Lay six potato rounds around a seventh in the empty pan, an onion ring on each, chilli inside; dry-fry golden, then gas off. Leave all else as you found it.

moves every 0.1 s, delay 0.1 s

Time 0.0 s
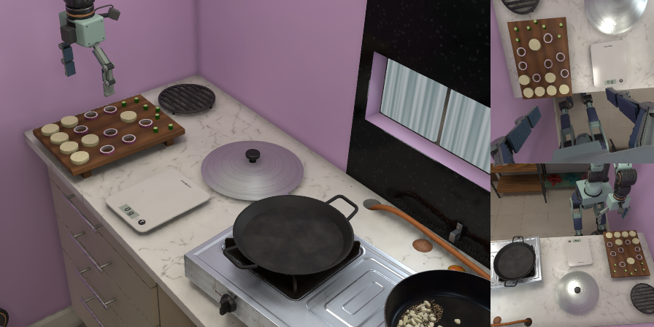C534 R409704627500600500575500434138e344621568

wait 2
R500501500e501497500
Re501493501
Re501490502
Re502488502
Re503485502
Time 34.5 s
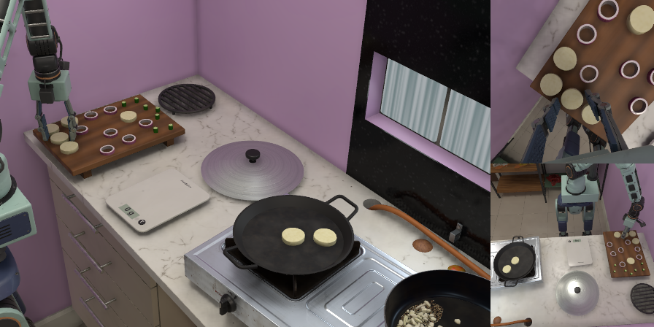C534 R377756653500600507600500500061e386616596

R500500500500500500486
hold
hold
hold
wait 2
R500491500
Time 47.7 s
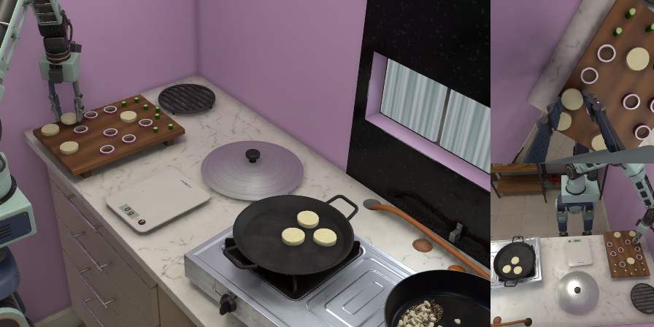C534 R380752675501600507600500490048e385624604

R500491500
R500497500500500500500
hold
hold
R501489499500502500500
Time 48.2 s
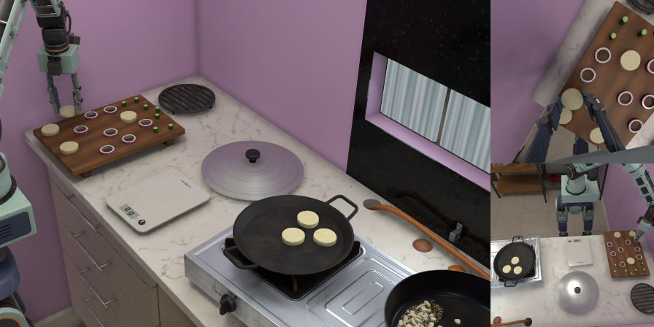C534 R380747675501600507600500490048e384622602

R503476497500504500500
R509465492500507500500
R515462485500509500500
R523464478500510500500
R529470471499511500500
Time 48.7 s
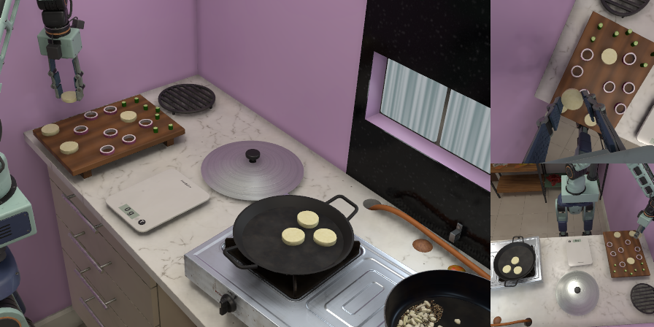C534 R384732670501600508598500479048e384613594

R534477467499512500500
R536483465499512500500
R538489463499513500500
R538493463499514500500
R538496464500514500500
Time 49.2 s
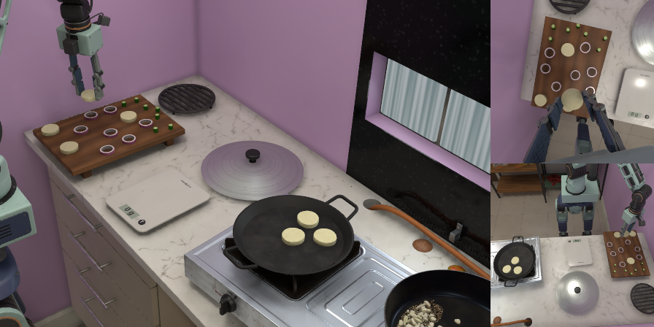C534 R404721651503600507590500456048e386602577

R538498463500514500500
R538500463499514500500
R538500464499515499500
R539500463499516499500
R538500463499515500500
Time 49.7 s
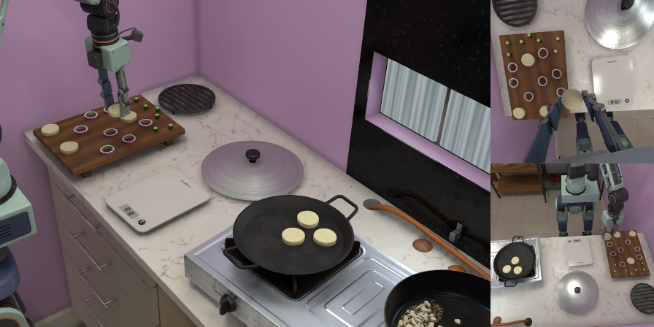C534 R425721630505600506574500432048e387598566

R537500463499515500500
R538500463500516500500
R538500463500516500500
R538500463499516499500
R538500463499516499500
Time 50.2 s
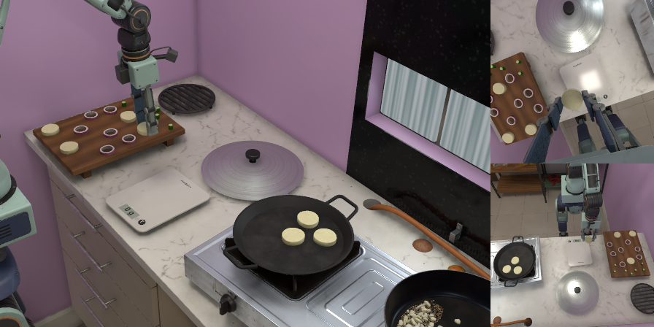C534 R446721609505600504550501414048e391597559

R538500463500516500500
R539500462500516500500
R538500463499516500500
R538500463499516499500
R538500464500515499500
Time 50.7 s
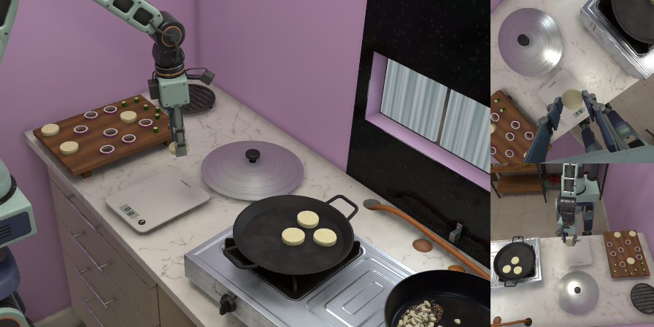C534 R467720588506600502521500402048e398599556

R539500463500516500500e521508493
R539500462499516500500
R538501463499515499500
R538500464500514499500
R538500463500514499500
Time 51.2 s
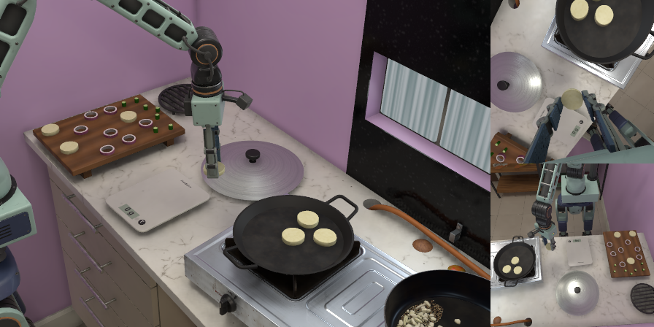C534 R488721568506600499492500400048e409603553

R538500463500514499500
R538500463500514500500
R538500463500513500500
R538500462499512499500
R538500463500512499500
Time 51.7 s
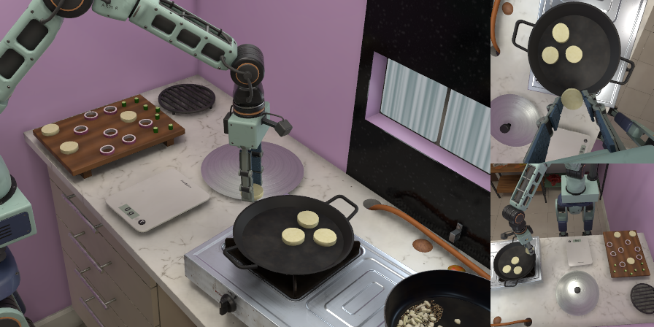C534 R509721546506600498466500406048e424613549

R538500463500512499500
R538502462500511499500
R539504463500510499500
R536508466500509499500
R529513472
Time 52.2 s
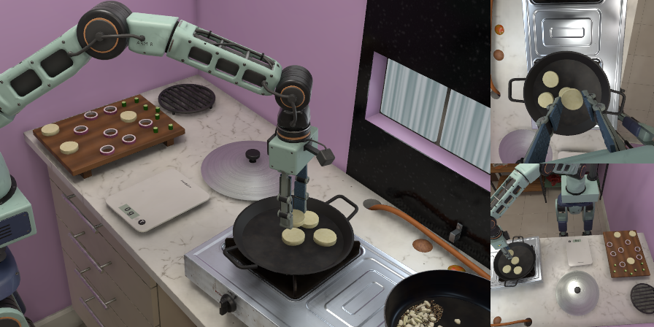C534 R530722526505600497447500415048e440629542

R521515480
R512513490499500499500
R505510496
hold
R500501500
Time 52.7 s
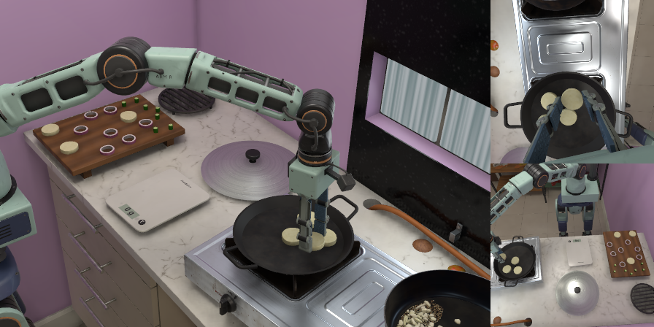C534 R538729518505600496445500417048e448644536

hold
hold
hold
R499509500
R499517500
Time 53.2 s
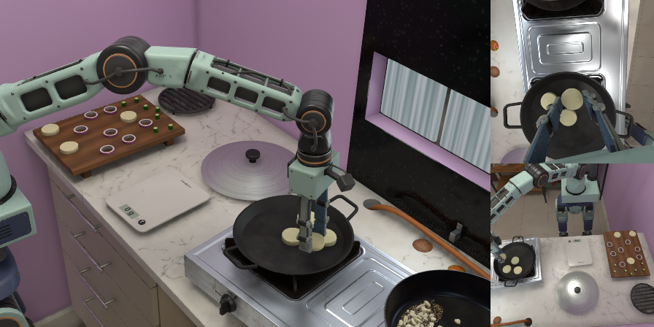C534 R538729518506600496445500417048e448643536

R500520501
R500518501
R500513500
R500507500500500500507
R500503500
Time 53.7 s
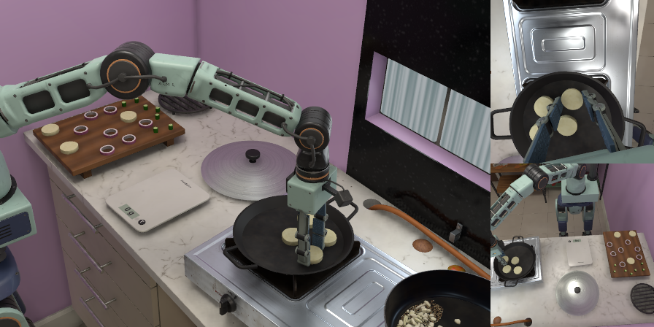C534 R538738518506600496445500417048e450646536

hold
hold
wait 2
R499491500
R498481501
R491472507
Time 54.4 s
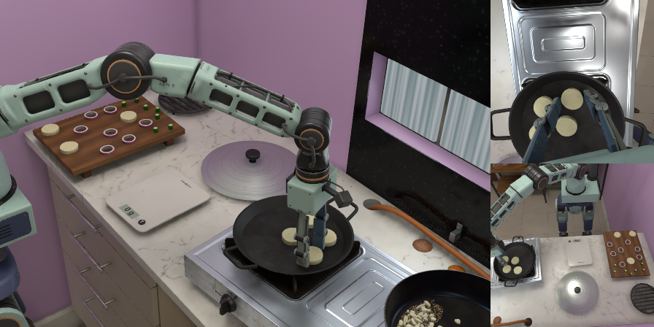C534 R537737518505600496445500417055e449646536

R483468515500498500505
R472471524500494500500
R463480529500491501500
R459487533500489501500
R457492535500487501500
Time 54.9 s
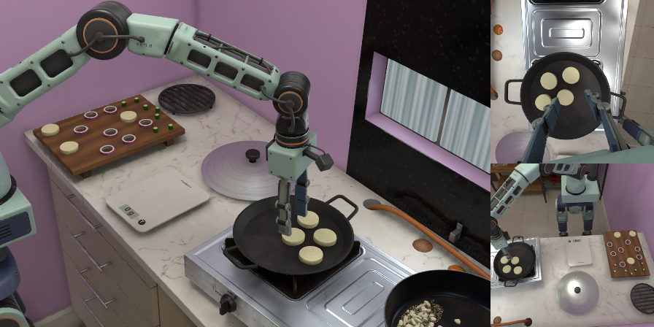C534 R526723528506600496451500413060e438627542

R457496535500486501500
R457499535500486502500
R457500534499486502500
R457500534499485502500
R456500535500484502500
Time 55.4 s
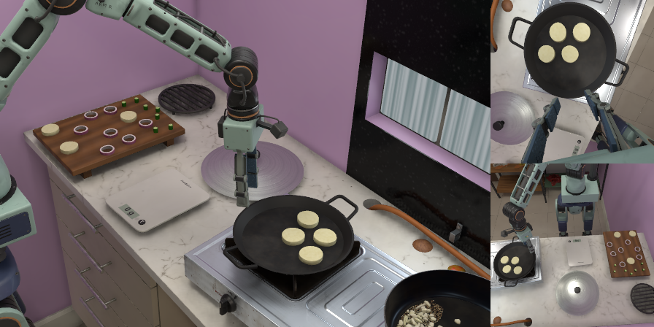C534 R502721547506600497476499403060e420610549

R458500534500484501500
R458500534500483501500
R457500534500483502500
R458500534500483502500
R458500534500483501500
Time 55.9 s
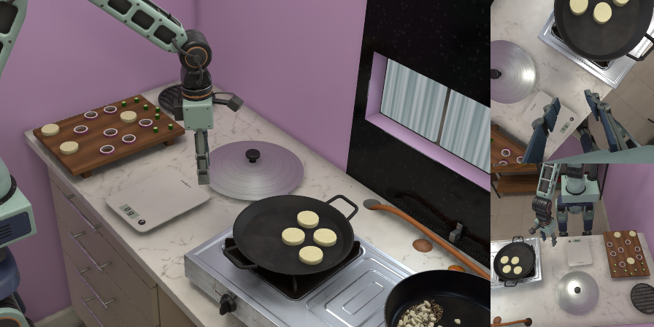C534 R478721567506600499508498400060e404600551

R457500535500482501500
R458499534500483502500
R457500534500483502500
R457500534500482501500
R457500534500482501500
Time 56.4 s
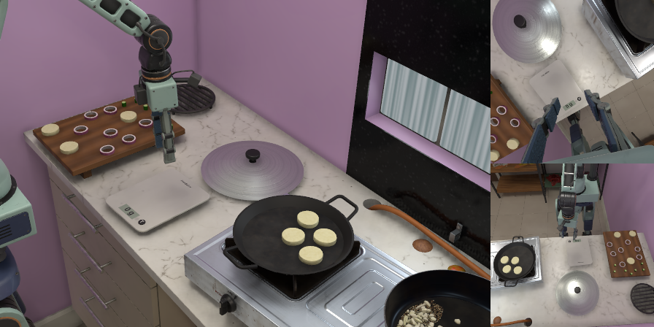C534 R455721586504600500540498408060e392596552

R458500534500483502500
R457500535500483502500
R458500534500483501500
R457500535500483501500
R458500534500484502500
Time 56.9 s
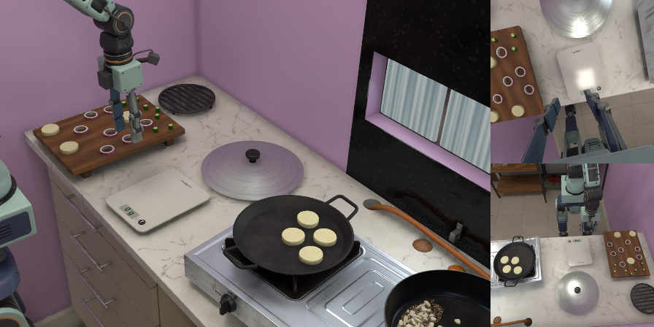C534 R431720605503600500568498427060e385594554

R457502534500485502500
R458504534500485501500
R459506534500485501500
R459510533500486501500
R460516532501487501500
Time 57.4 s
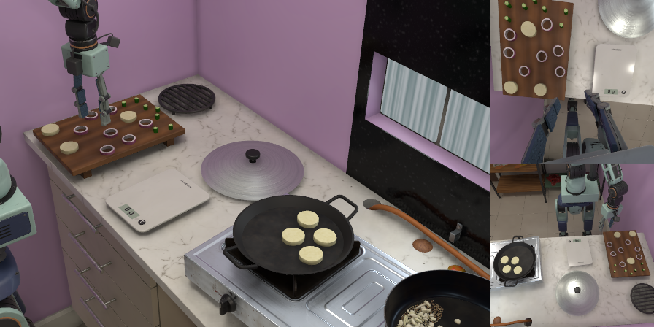C534 R408722625502600500587498451060e383596562

R461522531501488501500
R467530527500489501500
R472537522500489501500
R483536515501494501500
R492531507501498501500
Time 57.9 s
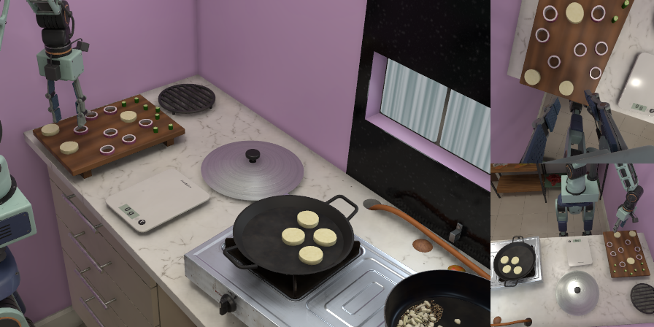C534 R388736640501600499596499472060e385604579

R497522502
R500513501
R501505500
hold
hold
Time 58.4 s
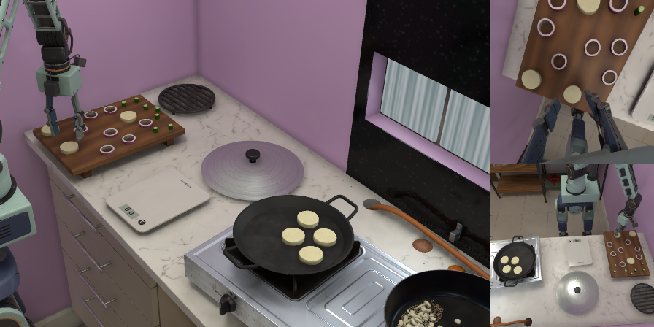C534 R386747643500600500596500474060e386609587

R500500500
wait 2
R500508499500499500500
R500516499
R500519499500499500500
R500516499
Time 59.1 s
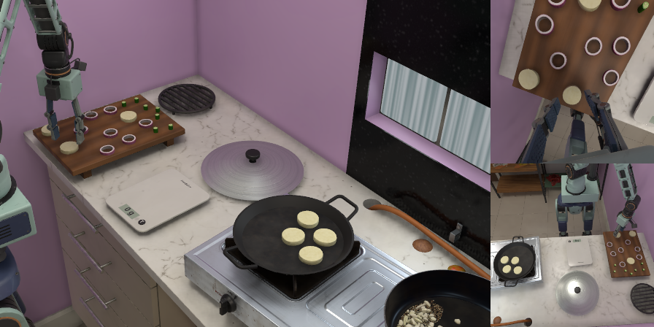C534 R386751642500600500597500474060e387610589

R500511500501499500500
R500507500
R500503500500500500500
hold
hold
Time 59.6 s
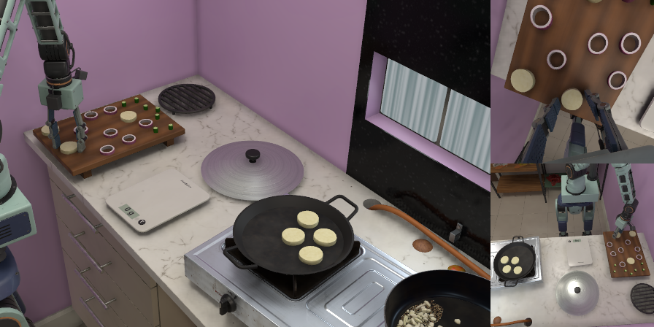C534 R386756642500600500597500476060e387613593

R500499500500500500488
hold
R500500500
hold
hold
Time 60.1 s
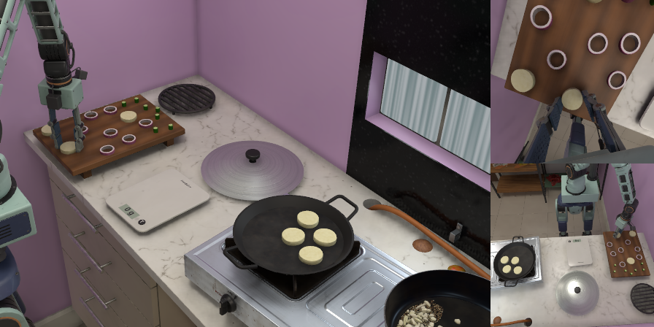C534 R386756642500600500597500476048e387613593

hold
R500491500
R500482500
R500480500
R500484500
R500491500
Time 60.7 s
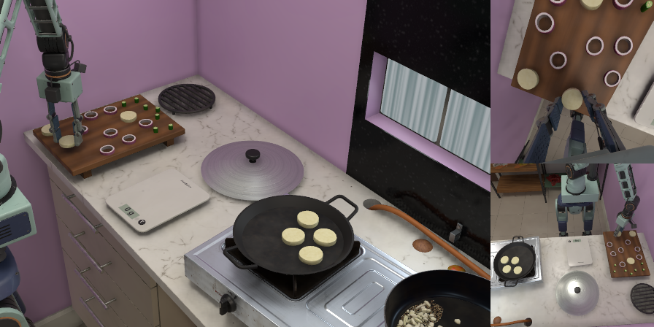C534 R386750642500600500597500476048e387610589

R500497500
hold
hold
R501489499500503500500
R503477498500505500500
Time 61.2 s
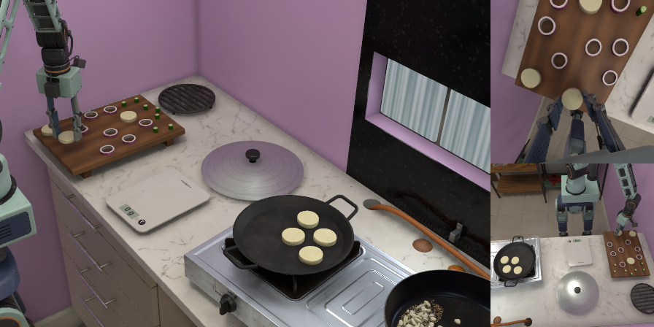C534 R386747642500600500597500475048e387609587

R509467494500508500500
R516463489500511500500
R524464484500512500500
R531469479499513500500
R536477475499515500500
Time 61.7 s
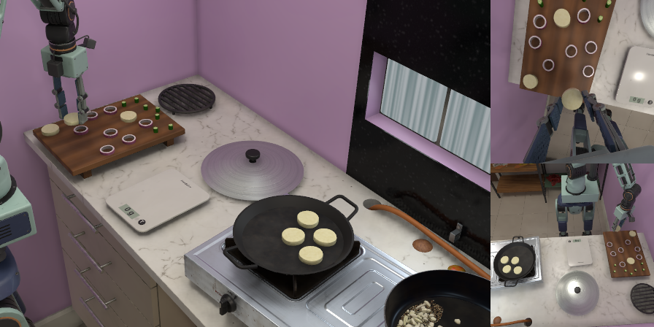C534 R395729636500600501591500458048e384600573

R539483473500516500500
R540488472500516500500
R541492473499516500500
R542495472499517500500
R542497472499518500500
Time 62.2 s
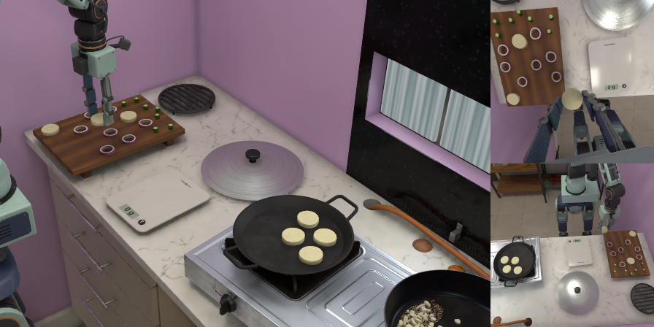C534 R417721621499600500573501432048e384596561

R541499472499518499500
R541500472500518499500
R542500471500519499500
R542500472499518500500
R542500472499518500500
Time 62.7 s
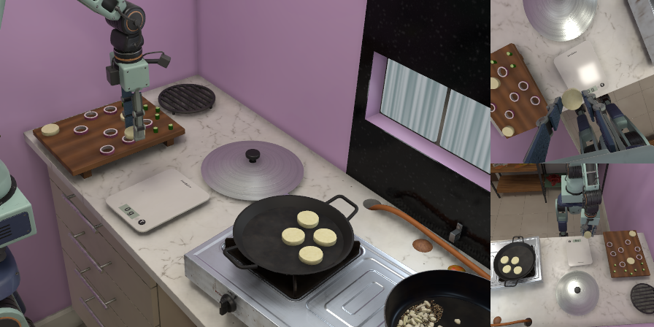C534 R439720605500600501545501411048e389596557

R542501471500519499500
R542500472500519499500
R543500472500519499500
R542501472500519500500
R541500471500518500500
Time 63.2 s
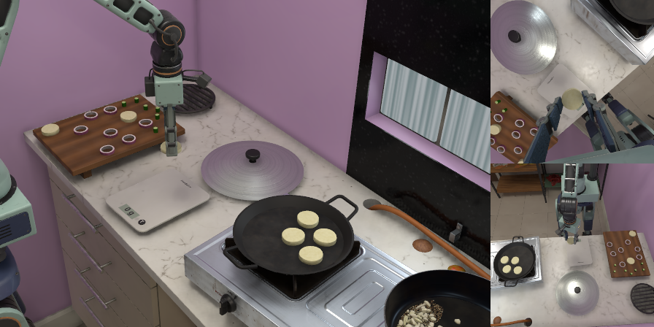C534 R463721589500600501510501401048e398599556

R541499472499517499500
R541500472499517499500
R542501472500517499500e525512495
R543500471500517500500
R543500471500516500500
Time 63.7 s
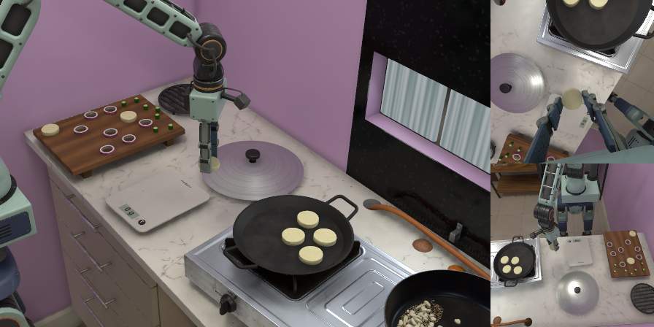C534 R486721573500600500477500403048e411605556

R541501472500515499500
R541500472500514499500
R541501471500514499500
R542505471500513499500
R539508473500511499500
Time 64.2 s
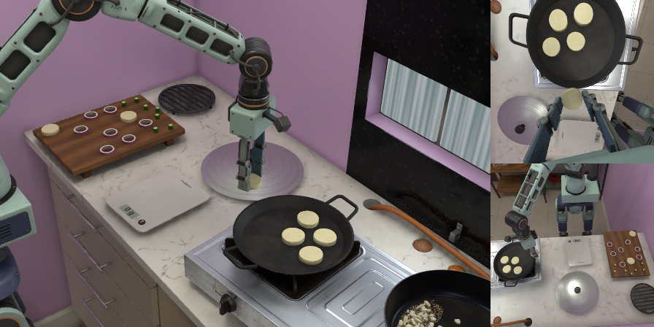C534 R509721556499600500450500413048e426616553

R531512479500507499500
R522516485500503499500
R512514493
R504510498
hold
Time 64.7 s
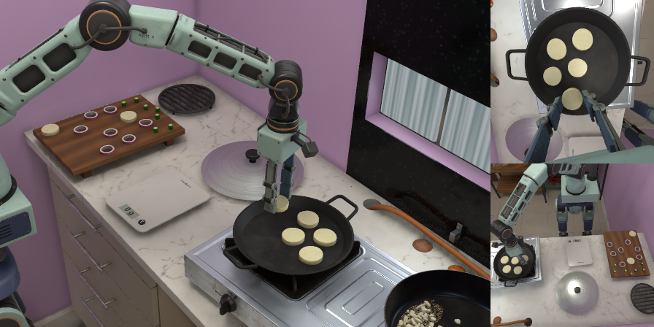C534 R522728548500600501443500418048e439628549

hold
R500500500
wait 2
R501509500
R501517500
R501521500
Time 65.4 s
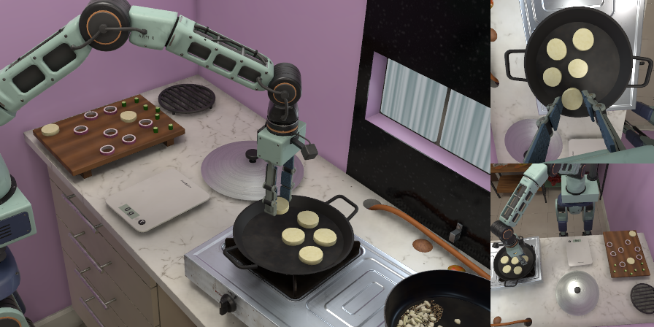C534 R522730548500600500443501418048e439629549

R501518499
R500513499
R500507500500500500507
R500503500
R500501500
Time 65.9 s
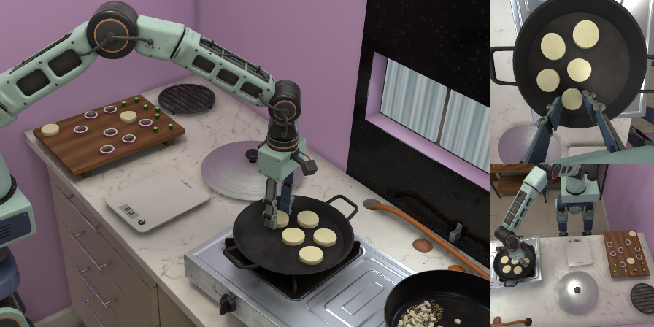C534 R522738547500600500443500418049e441633549

hold
hold
hold
R500492500
R499484501
R496476505
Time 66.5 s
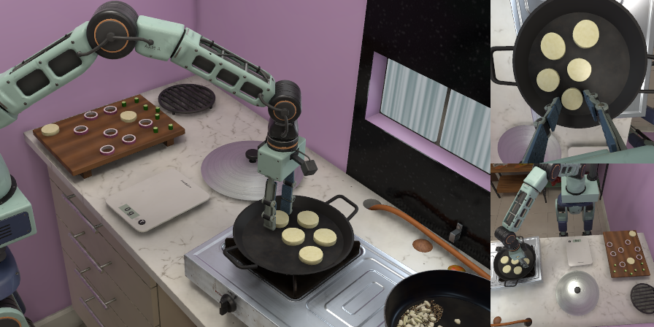C534 R522738547500600500443500418055e441632549

R492472511499499500507
R485474520499495501500
R479478528500491501500
R476484532500488500500
R475490533500487500500
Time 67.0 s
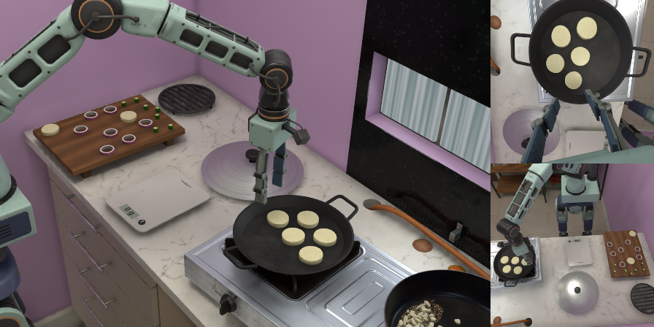C534 R516724556500600500449500414062e433623553

R474494535500486501500
R474496534500486501500
R473498535500485500500
R473499535500485500500
R474500535500484500500
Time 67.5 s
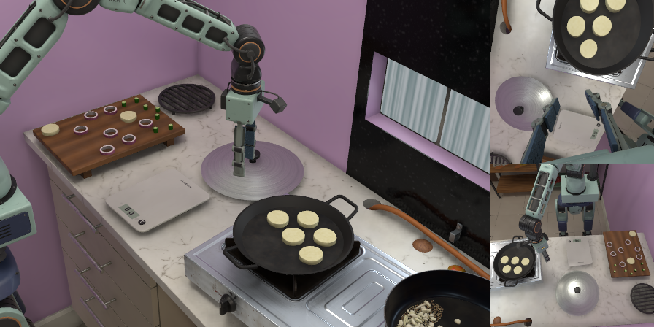C534 R502721575500600500474500404062e423614558

R474500534500484501500
R474500534500483501500
R474500535500482500500
R474500534500482500500
R474500534501482501500
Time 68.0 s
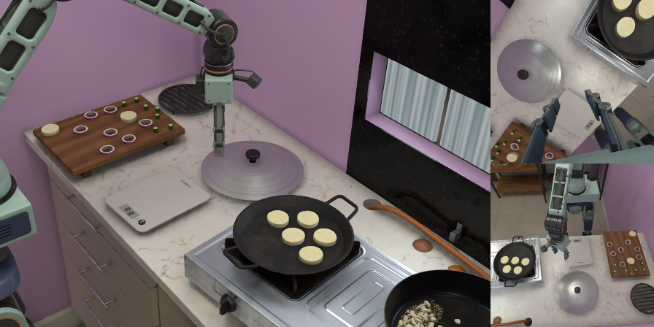C534 R487721594501600499506499400062e415610563

R474499535501482501500
R474500534500482500500
R473500535500482500500
R473500535500481500500
R475500534500481500500
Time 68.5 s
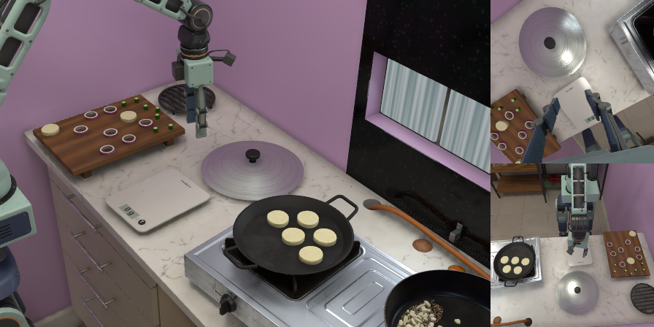C534 R473721614500600500540500408062e410608568

R474500534501482501500
R474500534500482501500
R474500535500481500500
R473500536501481500500
R473500535501482500500
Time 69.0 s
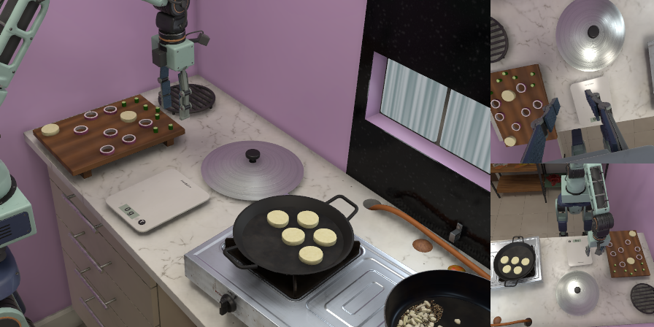C534 R458721633500600499570500428062e407610574

R474500533500483500500
R474501535500483500500
R474502535500483500500
R474503534500483500500
R474504534501484500500
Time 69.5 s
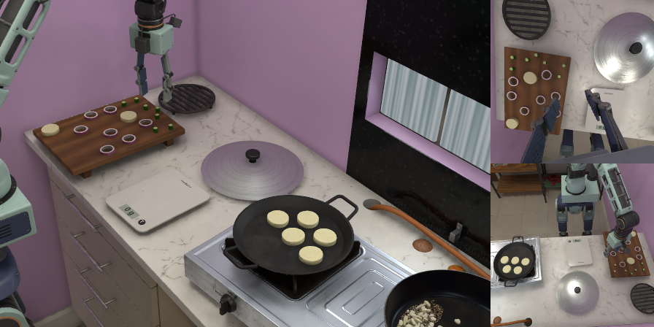C534 R444721652500600499590499456062e405614583

R475507534501485501500
R475510533501485500500
R476514532501486500500
R476518531500486500500
R479524528500487500500
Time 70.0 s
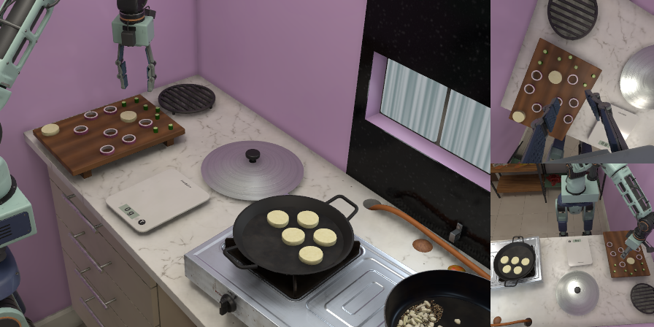C534 R430726671500600500599500484062e403622594

R483530524501488500500
R486534519501490500500
R491532512501494500500
R496526506
R499516501
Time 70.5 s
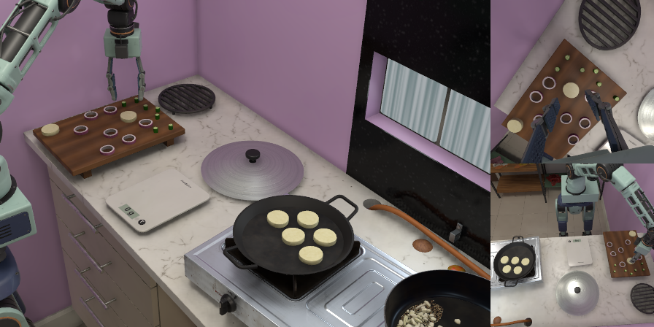C534 R421742683500600499600500504062e402635606

R500510500
hold
R500501500
hold
hold
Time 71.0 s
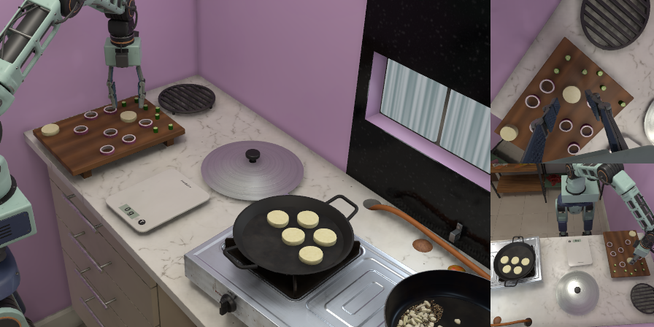C534 R421747683500600500600500504062e403637607

hold
R499508500500498500500
R499516499500496500500
R499519499500496500500
R500516499500497500500
R500511499
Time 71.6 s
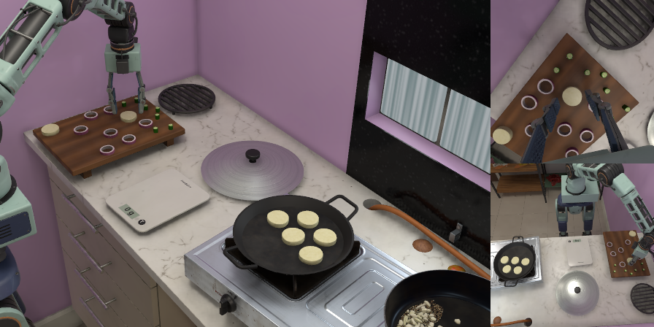C534 R420753683500600500600500509062e403640608

R500507500
hold
hold
R500500500500500500485
R500500500
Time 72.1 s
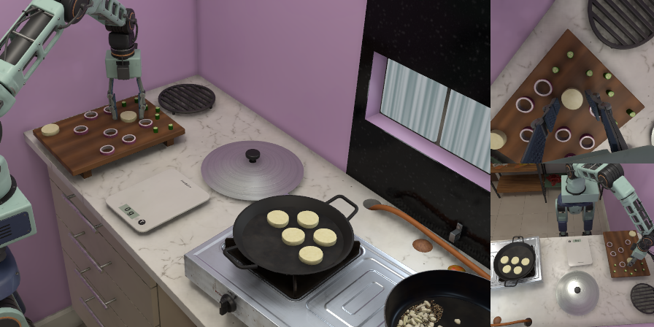C534 R420756683500600500599500510062e404641609

hold
hold
hold
hold
R500491500
R500482500
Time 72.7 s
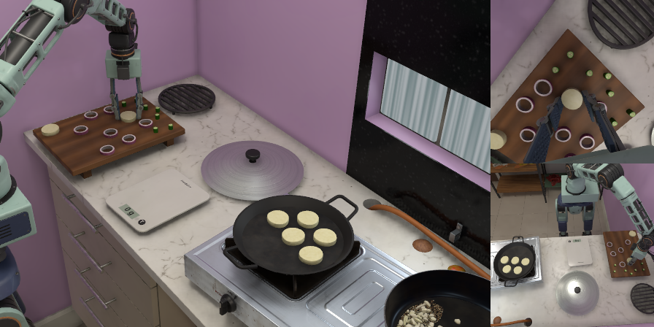C534 R420756683500600500599500510047e404641609

R500479500
R500483500
R500491500
hold
hold
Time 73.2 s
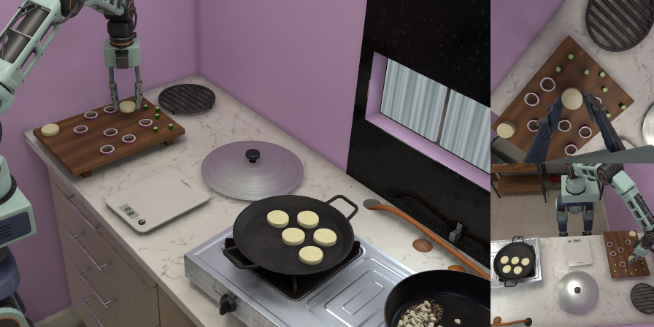C534 R420748683500600500599500510047e403637607

hold
R501488499500501500500
R503475497500503500500
R507464490500504500500
R511461481500505500500
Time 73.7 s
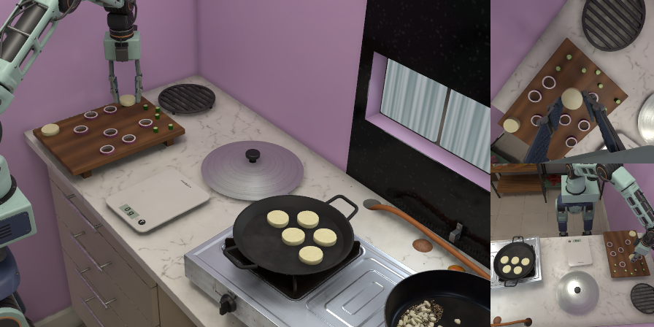C534 R421740682500600500600500507047e403634605

R517463471500507500500
R522469464499508500500e507472468
R527477459499508500500e508475467
R528484455499508501500
R528489455499508501500
